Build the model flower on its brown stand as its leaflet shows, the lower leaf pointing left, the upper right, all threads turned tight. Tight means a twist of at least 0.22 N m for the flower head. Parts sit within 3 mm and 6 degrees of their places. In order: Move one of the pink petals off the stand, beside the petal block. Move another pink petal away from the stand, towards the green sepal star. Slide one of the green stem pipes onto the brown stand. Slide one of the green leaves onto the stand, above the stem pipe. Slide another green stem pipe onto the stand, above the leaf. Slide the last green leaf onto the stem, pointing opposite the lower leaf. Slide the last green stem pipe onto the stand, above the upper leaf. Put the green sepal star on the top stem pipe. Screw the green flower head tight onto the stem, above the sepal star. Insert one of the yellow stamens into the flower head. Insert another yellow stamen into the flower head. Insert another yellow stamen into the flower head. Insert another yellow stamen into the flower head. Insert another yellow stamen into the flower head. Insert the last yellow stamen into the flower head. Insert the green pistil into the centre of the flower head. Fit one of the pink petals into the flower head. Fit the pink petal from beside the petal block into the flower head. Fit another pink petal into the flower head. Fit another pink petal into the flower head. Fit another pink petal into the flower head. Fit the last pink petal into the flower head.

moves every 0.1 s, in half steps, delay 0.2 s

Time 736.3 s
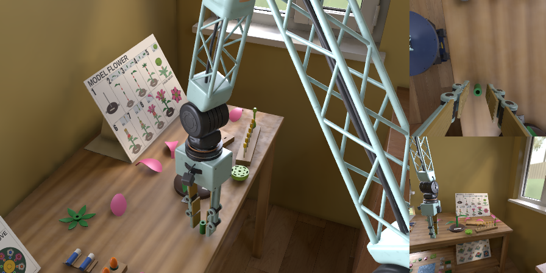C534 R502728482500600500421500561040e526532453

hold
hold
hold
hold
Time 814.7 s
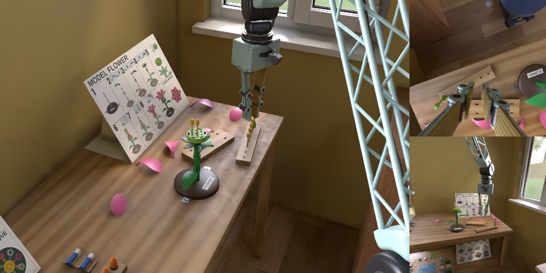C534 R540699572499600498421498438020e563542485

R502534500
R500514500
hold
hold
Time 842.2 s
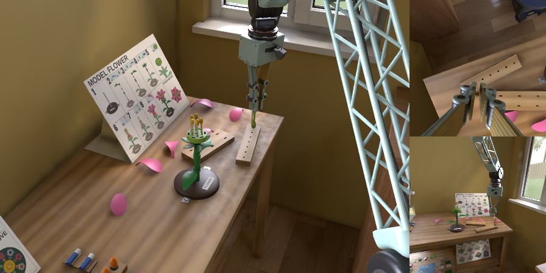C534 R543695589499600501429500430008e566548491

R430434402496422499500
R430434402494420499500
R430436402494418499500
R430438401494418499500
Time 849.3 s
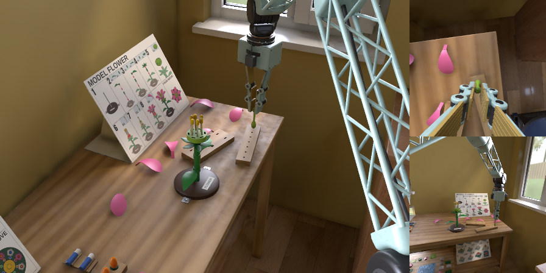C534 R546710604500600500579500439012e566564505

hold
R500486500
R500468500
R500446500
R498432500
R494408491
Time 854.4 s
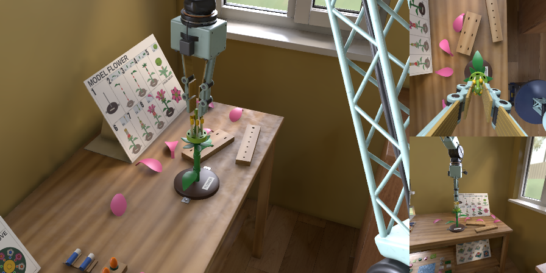C534 R497667531498600499584501445023e550519446

R515442540504498499500
R526460574507494495536
R535500603509494494500
R538532609511494494500
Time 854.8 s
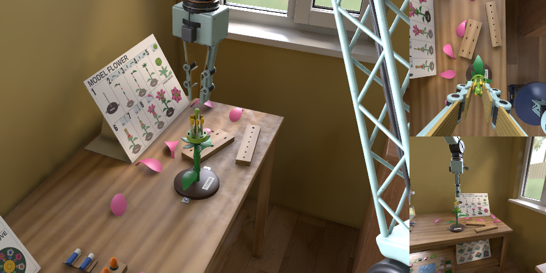C534 R500657539499600502585502447023e552519446

R540556616514494493500
R541556614516492493500
R541554614518492493500
R541554614518492493500
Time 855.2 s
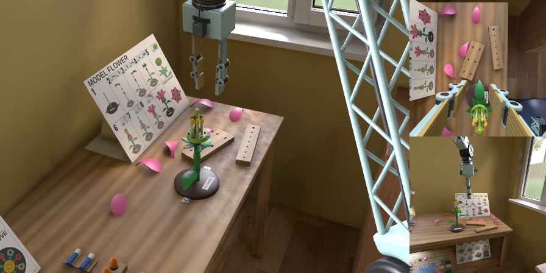C534 R508665562503600508587501451059e551527460

R541556614518492493500
R539558612516494493500
R538562605516494493500
R534568598516494493500
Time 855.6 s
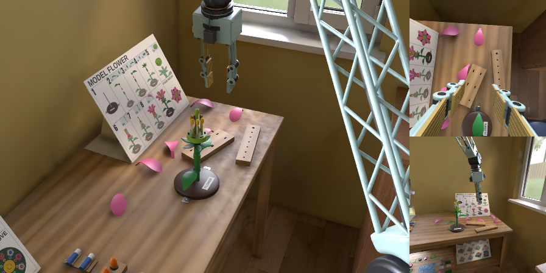C534 R516676584507598516590501456059e550538475

R532570588516494493500
R529572579513496494500
R525576568511496496500
R522580562511496498500
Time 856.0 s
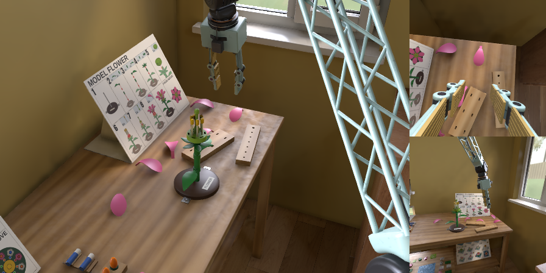C534 R522690603510597522591500459059e550550488

R520580553509498498500
R517578546509498498500
R513578539
R512578531
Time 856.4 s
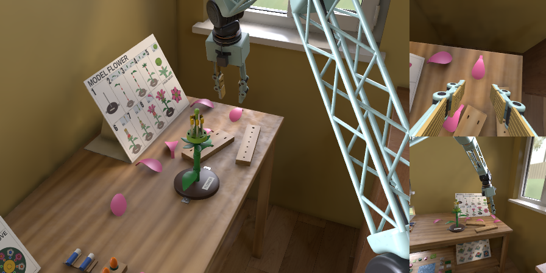C534 R527706614511596525592500461059e549561498

R509570526
R508558520
R504534511
R502514502
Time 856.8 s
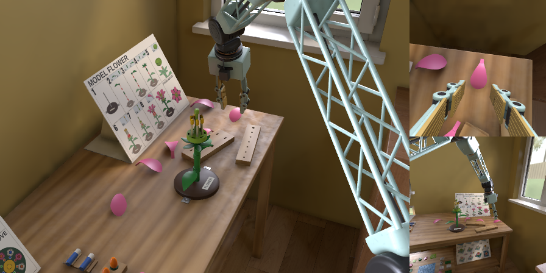C534 R529720620512596526592500461059e549571506

hold
hold
R500510500511506494500
R500518500518512491500
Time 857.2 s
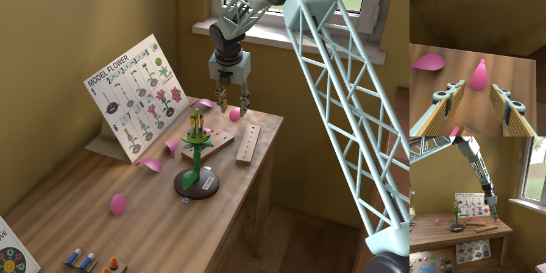C534 R529722620511595527592500461059e549572506

R499532504516510493500
R504538511
R504532511
R503516507
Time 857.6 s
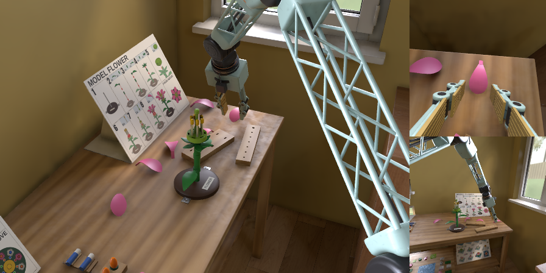C534 R529727621517592535590500456059e545574506

hold
hold
hold
R500500500500500500478
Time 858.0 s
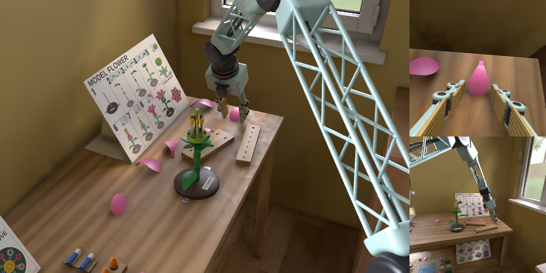C534 R530729622517592535590500456059e545575507

hold
hold
hold
hold
hold
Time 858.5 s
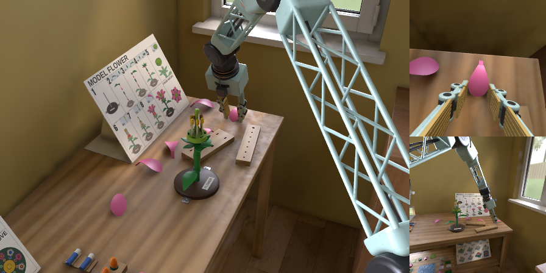C534 R530729622517592535590500456044e545575507

hold
R500500500500500500490
hold
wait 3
R496476489
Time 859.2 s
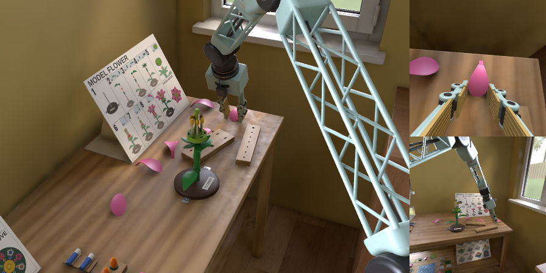C534 R530729622517592535590500456044e545575507

R490446478
R481410462498500500500
R477396451494500501500
R474388438491500502500
R471386431489500502500
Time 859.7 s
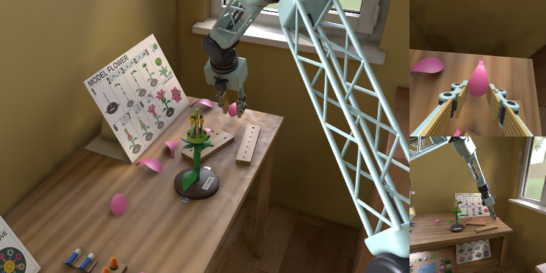C534 R527717616517592536590501456044e545563498

R468394422485500503500
R466400416481500504500
R465408408478500506500
R462412403476500508500
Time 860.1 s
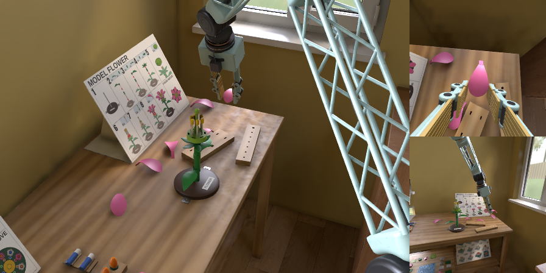C534 R521695602514594531590500457044e546547484

R461420397474500509500
R460426392471500511500
R461430390469498512500
R461430390467498512500
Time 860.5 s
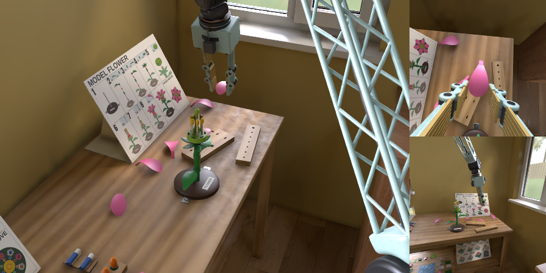C534 R514677582509598519590500457044e548535470

R459430390467498512500
R459430388469498512500
R459430388469498512500
R461430388469498512500
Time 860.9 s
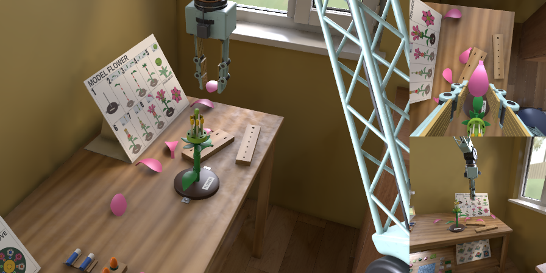C534 R506663559502600502591499459044e551527460

R459430388467498512500
R459432388469498512500
R459436388469498512500
R462448395469496512500
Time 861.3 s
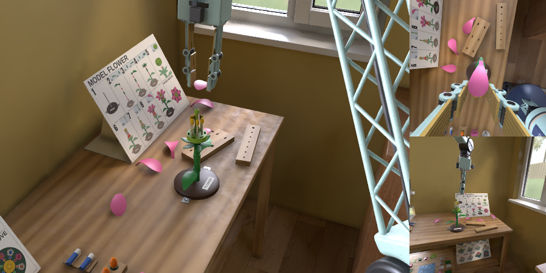C534 R498649536494599486592500460044e553520450

R472494425476496509500
R484544458482498507500
R493576484
R498580498
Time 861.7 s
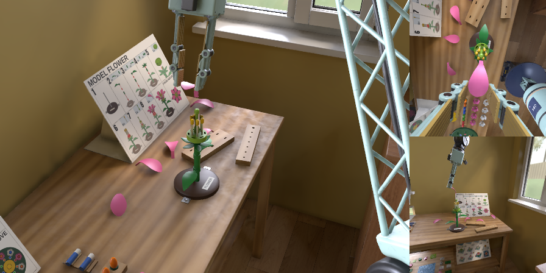C534 R491643518489595472593500462044e553519447

R500576500
R500574500
R498570500
R500560500
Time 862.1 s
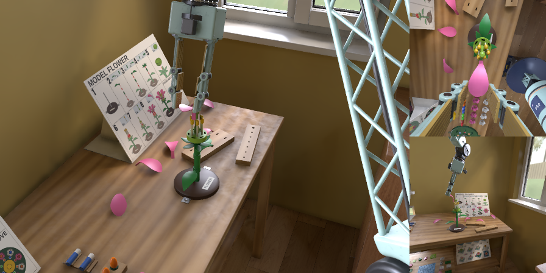C534 R491659517487594467593499462044e550524454

R500534500
hold
R500498498
hold
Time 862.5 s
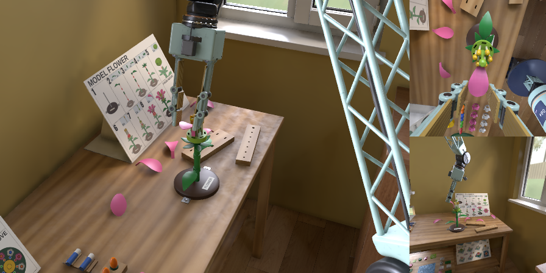C534 R491669517487594468592499462044e548526457

R500502500
hold
R500504502
R500508500
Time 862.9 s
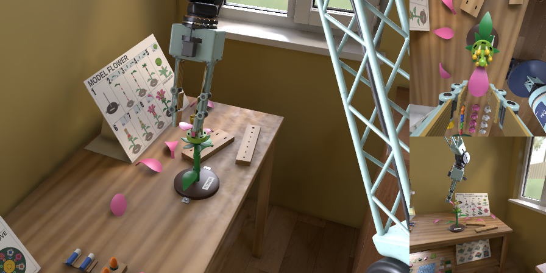C534 R491669517487594468592500462044e548525456

R500512500
R500512500
R500512500
R500512500
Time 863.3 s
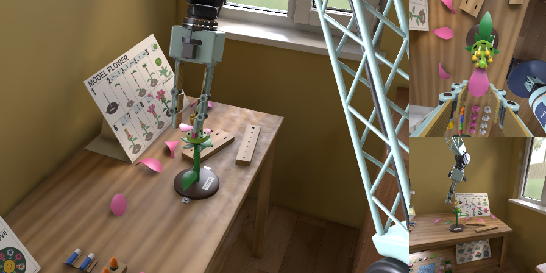C534 R491671517487594468592500462044e548526457

R500510500
R500506500
hold
hold
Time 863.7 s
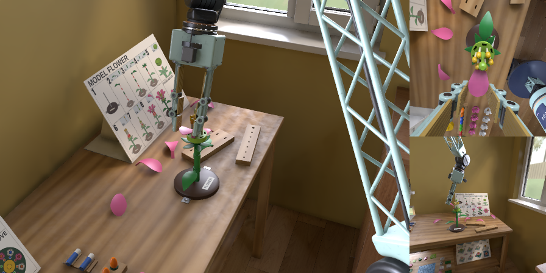C534 R491673517487594468592500462044e547527458

hold
R500500500500500500510
R500500500500500500507
hold
hold
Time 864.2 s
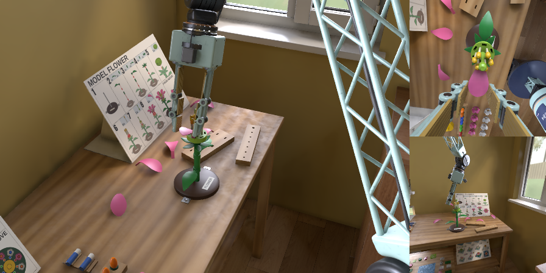C534 R491673517487594468592500462048e547527458

hold
hold
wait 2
R504474509
R506448522
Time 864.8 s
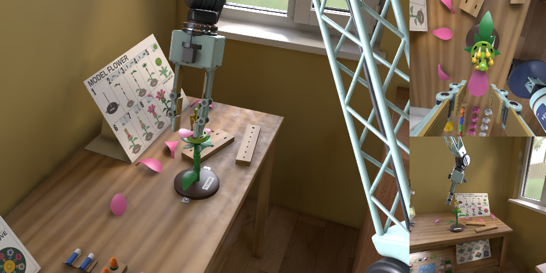C534 R491673517487594468592500462051e547527458

R507422546500496500500
R502420572500492500509
R494446601498486500500
R483486617496482499500
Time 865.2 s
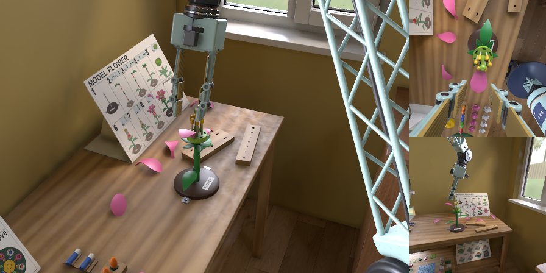C534 R492660525488594469593500464051e550526458

R472532621496480499500
R470556612498478500500
R469568604500478500500
R470572602500480500500
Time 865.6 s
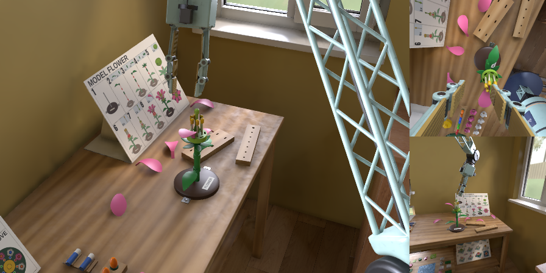C534 R488661549493594465597499478060e542543478

R471568596500482502500
R472564588502482502500
R474560582502484502500
R475558575502486502500
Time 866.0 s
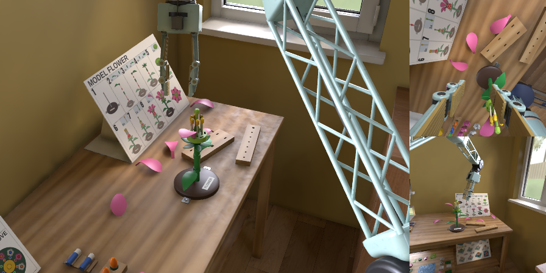C534 R482674568498593463600498492060e533567497

R480558571500486502500
R481560564500486502500
R481566555500488502500
R483570546500490502500
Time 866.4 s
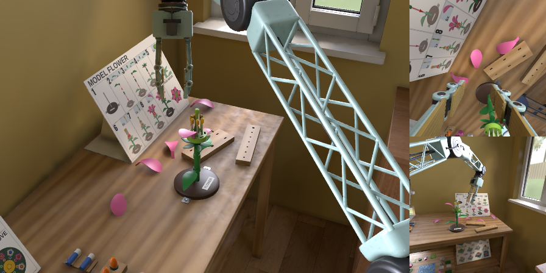C534 R477685583502592462600499502060e527593509

R484578538500490502500
R489590526500490500500
R491598513500492500500
R495594497500494500500
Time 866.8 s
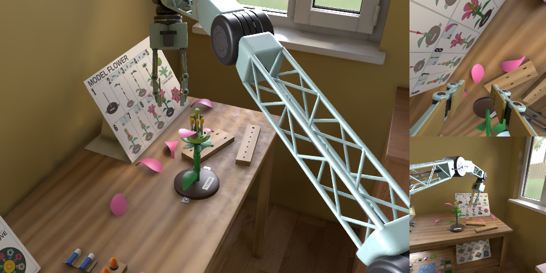C534 R474700591504592461600500510060e523617517

R498586487
R500570482
R501552484
R500526490
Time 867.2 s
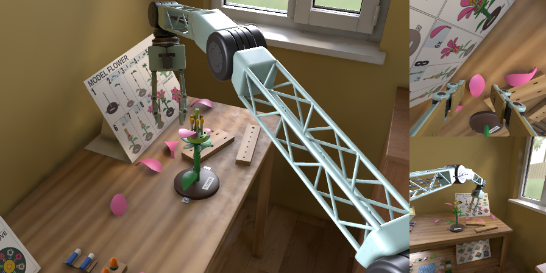C534 R474716589506592460599499513060e521622518

hold
hold
hold
R499514496
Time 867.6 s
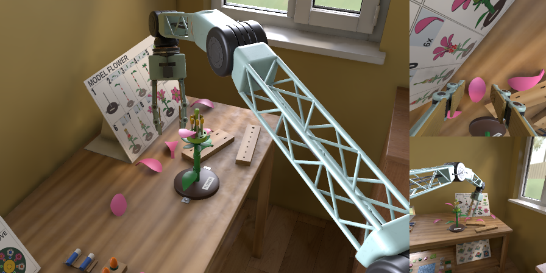C534 R474721587505592461599500512060e521618517

R500528490
R501538486
R502534488
R502522492
